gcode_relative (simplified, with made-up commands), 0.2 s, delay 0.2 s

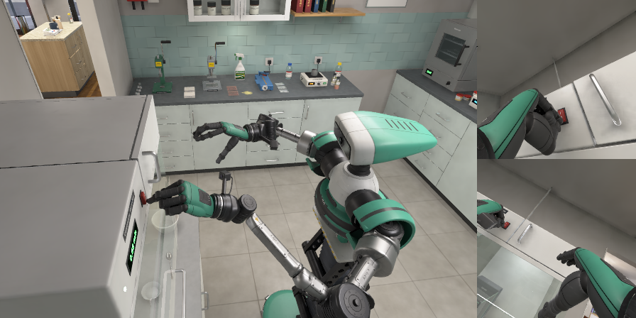R 504 -48 1539, 81 25 -53, 53 7 84, 96, tips 15 -12 123, 21 106 124, 4 106 125, -12 107 121, -28 104 102. L 647 232 1596, 98 0 -20, -19 -25 -95, 0, tips 21 -44 80, 17 -46 124, 6 -43 74, -10 -40 66, -23 -39 60. Camera 525 747 2081, -12 -80 -59, -99 13 2

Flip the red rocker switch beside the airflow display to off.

T1 G91 G1 X0.5 Y-0.3 Z-0.1
T2 G91 G1 X-5.8 Y-0.6 Z0.2
T2 M100 (index) -0.4 1.0 -0.7
